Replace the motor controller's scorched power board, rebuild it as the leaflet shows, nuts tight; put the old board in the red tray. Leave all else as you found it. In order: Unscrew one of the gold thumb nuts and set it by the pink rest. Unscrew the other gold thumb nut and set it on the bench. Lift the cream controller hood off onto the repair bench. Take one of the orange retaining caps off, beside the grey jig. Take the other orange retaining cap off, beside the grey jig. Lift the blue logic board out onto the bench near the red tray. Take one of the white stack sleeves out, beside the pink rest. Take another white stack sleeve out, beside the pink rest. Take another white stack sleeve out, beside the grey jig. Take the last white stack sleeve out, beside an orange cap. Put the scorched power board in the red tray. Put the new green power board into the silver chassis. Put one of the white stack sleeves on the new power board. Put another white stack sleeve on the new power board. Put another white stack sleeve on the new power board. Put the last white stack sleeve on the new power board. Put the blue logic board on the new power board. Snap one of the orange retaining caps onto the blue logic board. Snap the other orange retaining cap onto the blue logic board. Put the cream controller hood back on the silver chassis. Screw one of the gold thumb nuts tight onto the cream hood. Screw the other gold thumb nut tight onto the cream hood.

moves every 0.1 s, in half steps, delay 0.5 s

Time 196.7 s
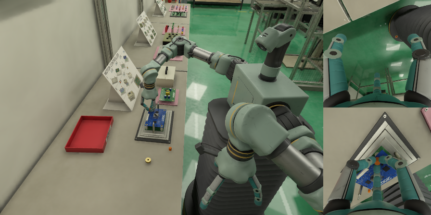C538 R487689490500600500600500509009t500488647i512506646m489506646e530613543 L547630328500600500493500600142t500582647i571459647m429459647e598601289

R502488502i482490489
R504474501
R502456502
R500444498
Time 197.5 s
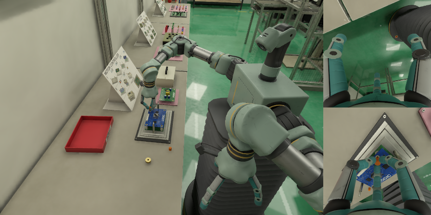C538 R487685490500600500600500509009t500489646i512507647m489506646e531611544 L547630328500600500493500600142t500582647i571459647m429459647e598601289

R436524395
R434532394
R435534393t500514493i481489488m517491489
R435534393t500516491i479487486m519489487
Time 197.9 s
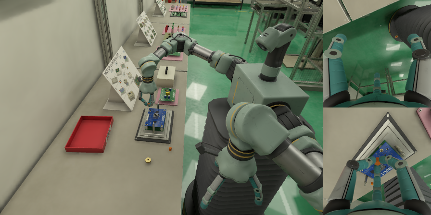C538 R484676486500600500600500509009t500489646i512507647m489506646e529606541 L547630328500600500493500600142t500582647i571459647m429459647e598601289

R435534393t500517490i477486484m522488485
R436536397t500518489i476486483m523488484
R447556412
R458576432t500518490
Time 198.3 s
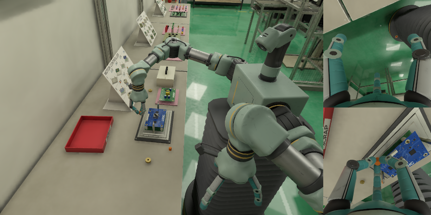C538 R473680468500600500600499509009t500489646i512507646m489506646e519608524 L547631328500600500493500600142t500582647i571459647m429459647e598601289

R475588462
R489584484
R498562498
R503540504t500512494i482490489m516491490
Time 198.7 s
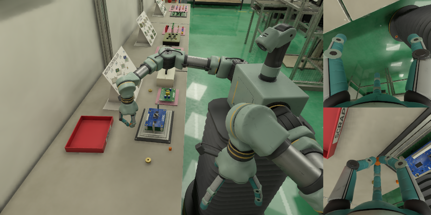C538 R461686450501600500600499509008t500489646i512507646m490507646e511614502 L547630328500600500493500600142t500582647i571459647m429459647e598601289

R503518504
hold
hold
hold
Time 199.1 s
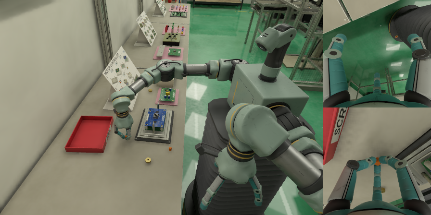C538 R457700442501600500600499509008t500489646i512507646m490507646e509624488 L547630328500600500493500600142t500582647i571459647m429459647e598601289

Rt500514493i481489488m517491489
Rt500515491i479488486m519489487
Rt500508496i489494494m510494494
Rt500499500i500500501m500500501
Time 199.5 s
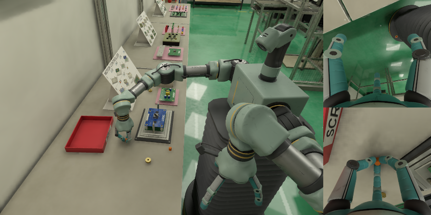C538 R457704443500600500600500509009t500489646i512507646m489506646e509627487 L547630328500600500493500600142t500582647i571459647m429459647e598601289

Rt500498500i501501500m499501500
Rt500497500i502501500m498501500
Rt500497500i503502499m497502499
Rt500492500i507504499m493504500
Rt500486500i512507500m487507500
Ri510506500m489506501
hold
Rt500497500
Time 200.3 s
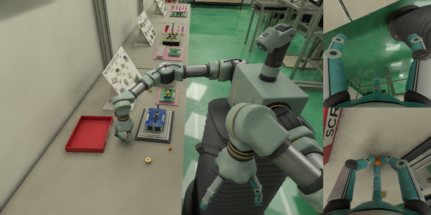C538 R457704443500600500600500509014t500486646i514508647m487507646e509627487 L547630328500600500493500600142t500582647i571459647m429459647e598601289

hold
hold
hold
hold
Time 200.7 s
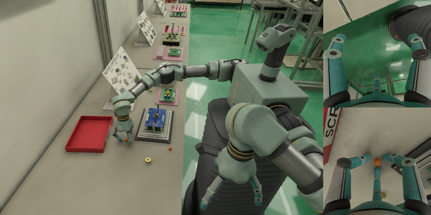C538 R457704443500600500600500509040t500472646i524514646m476514646e509628487 L547630328500600500493500600142t500582647i571459647m429459647e598601289

R502490502
R502480502
R502458502500504500500
R505434503500510500500
R512410510500520500500
R528398524500530500500
R552404544500538500500
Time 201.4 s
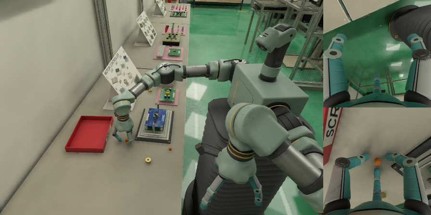C538 R457704443500600500600500509043t500470647i526515646m474515647e509627487 L547630328500600500493500600142t500582647i571459647m429459647e598601289

R576428566500542500500
R592450580500542500500
R602464586498542498500
R604466588498542498500
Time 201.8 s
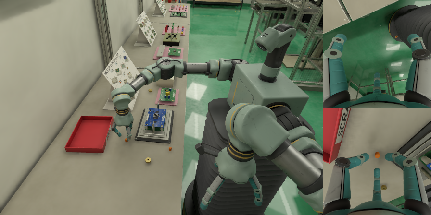C538 R457693443500600500600500502043t500470647i526515646m474515647e509622489 L547630328500600500493500600142t500582647i571459647m429459647e598601289

R604468588500542498500
R602470586500542498500
R599478585500542498500e555486596
R585494571500536498500
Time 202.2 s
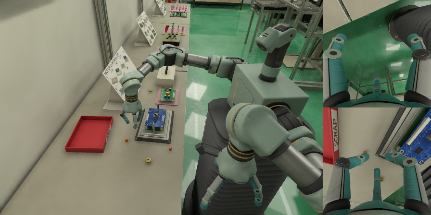C538 R469681453499600500598501478043t500470647i526515646m474515647e512611506 L547630328500600500493500600142t500582647i571459647m429459647e598601289

R559516551500528498500
R533526527500518498500
R512522512502510498500
hold
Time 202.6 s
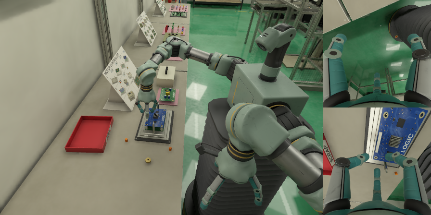C538 R486676468499600500589501455043t500470647i526515646m474515647e520608527 L547630328500600500493500600142t500582647i571459647m429459647e598601289

hold
hold
hold
hold
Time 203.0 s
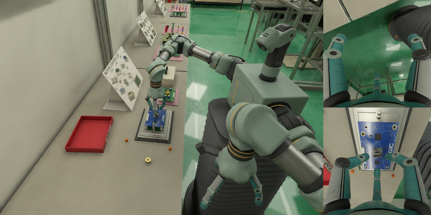C538 R496678476499600500581500442043t500470647i526515646m474515647e527608538 L547630328500600500493500600142t500582647i571459647m429459647e598601289

hold
R502510502
R504524499
R504538499
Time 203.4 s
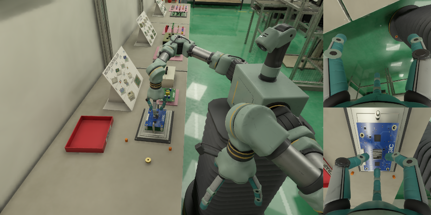C538 R496679476500600500580500441043t500470647i526515646m474515647e527609538 L547630328500600500493500600142t500582647i571459647m429459647e598601289

R504542499498500500500
R502540502
R502532502
R502520502
hold
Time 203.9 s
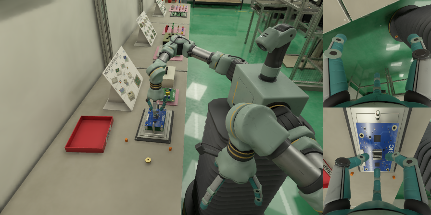C538 R496681476500600500580500441043t500470647i526515646m474515647e527610538 L547630328500600500493500600142t500582647i571459647m429459647e598601289

hold
hold
Rt500504500i497498500m504498500
Rt500511500i491495500m509495500
